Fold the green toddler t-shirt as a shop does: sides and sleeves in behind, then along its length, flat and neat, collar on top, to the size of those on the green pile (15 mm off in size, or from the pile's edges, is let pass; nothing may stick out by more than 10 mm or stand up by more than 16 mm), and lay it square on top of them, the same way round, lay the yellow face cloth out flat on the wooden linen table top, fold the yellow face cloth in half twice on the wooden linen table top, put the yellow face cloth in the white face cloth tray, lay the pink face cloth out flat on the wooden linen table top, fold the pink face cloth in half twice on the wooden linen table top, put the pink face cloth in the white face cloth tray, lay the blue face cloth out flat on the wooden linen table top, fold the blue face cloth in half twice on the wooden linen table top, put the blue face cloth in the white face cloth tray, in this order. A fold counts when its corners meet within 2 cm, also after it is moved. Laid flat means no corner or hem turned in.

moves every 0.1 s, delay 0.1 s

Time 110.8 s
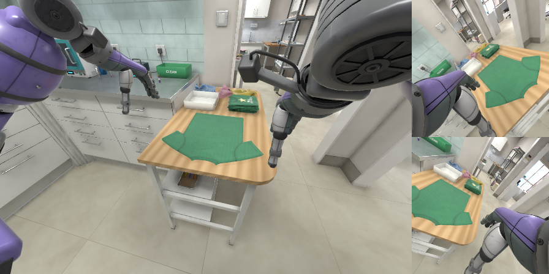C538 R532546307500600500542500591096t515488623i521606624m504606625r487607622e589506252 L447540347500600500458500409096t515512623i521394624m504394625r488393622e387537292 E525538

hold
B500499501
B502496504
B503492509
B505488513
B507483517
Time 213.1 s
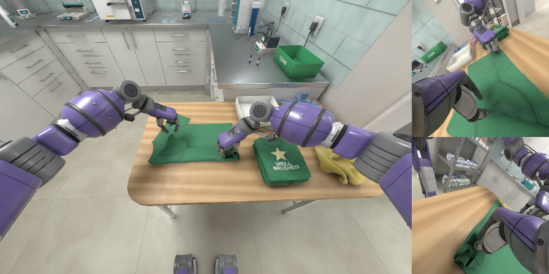C551 R516622326498600500403498476000t515537625i516556626m507543575r490540566e587558283 L456613351500600500402500479013t515473624i515434626m506457574r490460566e402561282 E500552

R501502500
R502501501t500498500
R503502501t500496500i499503500
R503501501t500498500i500502500
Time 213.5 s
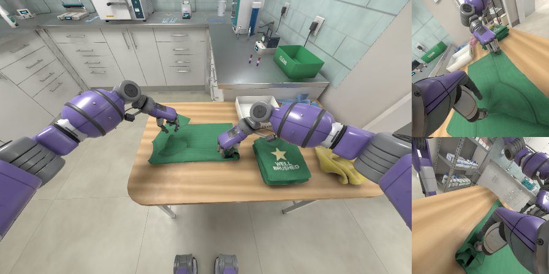C551 R516623326498600500403498476001t515535624i516559626m507543575r490540566e587558282 L456613351500600500402500479013t515473624i515434626m506457574r490460566e402561282 E500552

R503502501t500495500i499505500
R503502501t500498500i500502500
R503502501t500494500i499505500
R503501501t500497500i500502500
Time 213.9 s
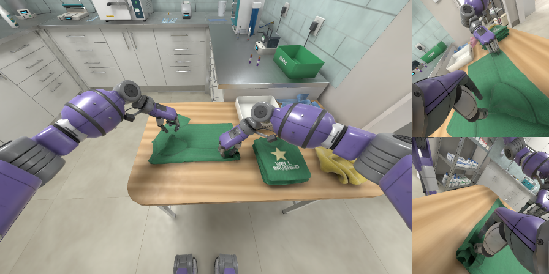C551 R517623326498600500403498475006t515532624i515562626m507543575r490540566e587558282 L456613351500600500402500479013t515473624i515434626m506457574r490460566e402561282 E500552

R503502501t501492500i500506500
R503502500t501495500i500503500
R504502500t501489500i500509500
R504502500t500492501i499506500
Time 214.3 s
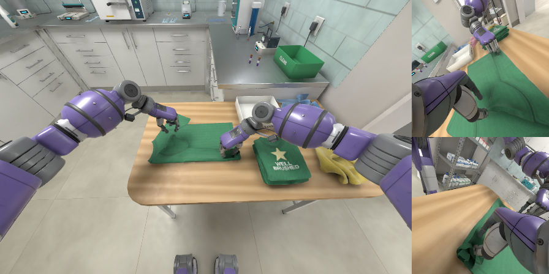C551 R519624327498600500403498476013t515527624i515567625m507543575r490540566e588558282 L456613351500600500402500479013t515473624i515434626m506457574r490460566e402561282 E500552

R503501501t500488501i500511500
R503501501
R503502501t500486500i500512499
R504502501i499508500
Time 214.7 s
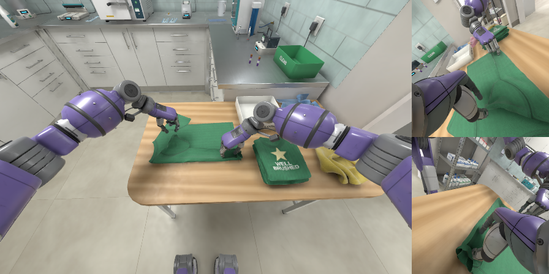C551 R520624327498600500403498475025t515519624i515576625m507543575r490540566e588558282 L456613351500600500402500479013t515473624i515434626m506457574r490460566e403561282 E500552

R504501501t500487500i499508500
R504501501t500488500i500506500
R503502501t500490500
R503502501t500492499i500502500
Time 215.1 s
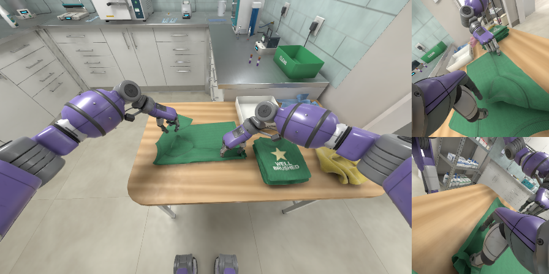C551 R521624327498600500403498475042t515507624i515585625m507543575r490540566e589558281 L456613351500600500402500479013t515473624i515434626m506457574r490460566e402561282 E500552

Rt501494499i500499500
R503501500t500504501i500495501m500500499
R502501500t501512501i501491501m500500497r500501498
Rt501517500i501488500r500500497
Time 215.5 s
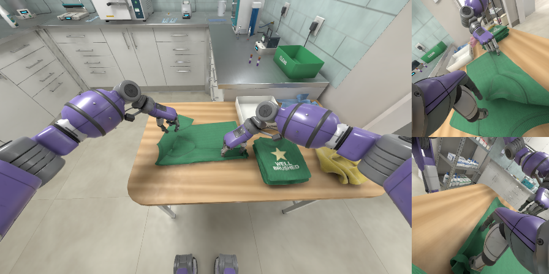C551 R522624328498600500403498476042t515506624i515583625m507544574r490540566e589558281 L456613351500600500402500479013t515473624i515434626m506457574r490460566e402561282 E500552

Rm500500497r500500497
Rt500510499i500493499m500500497r500500497
Ri500496499m500500497r500500497
Rm500500497r500500497
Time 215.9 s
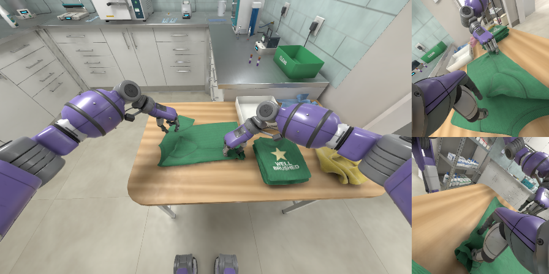C551 R522624328498600500403498476022t515521624i516572625m507544570r490540561e589558281 L456613351500600500402500479013t515473624i515434626m506457574r490460566e402561282 E500552

Ri500499500m500500497r500501498
Rm500500499r500501500
Rt500500501m500500501r500501502
Rt500499501i499501501m500500502r500500502 L500501498500501500500t500499500i500501500
Rt500495501i499505501m500500504r500499503 L500502494500503500500
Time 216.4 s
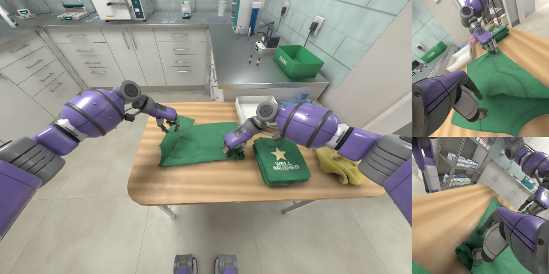C551 R522624328498600500403498476021t515521624i516571625m507544568r490541561e589558281 L456613351500600501402500479013t515473624i515434626m506457574r490460566e402561282 E500552

R500501500t500494500i499507500m500500505r500499504 L499503490500505500500t500498500i500502500
R500500500t500491500i500509500m500500505r500499504 L499505488500506500500t500494499i500506499m500500499r500500499
Rt500496500i500503500r500500503 L498508487499507500500t500498500i500503500m499500500r500499500
R500499500t500495500i500503500 L499511486499508500500m499500500r500499500
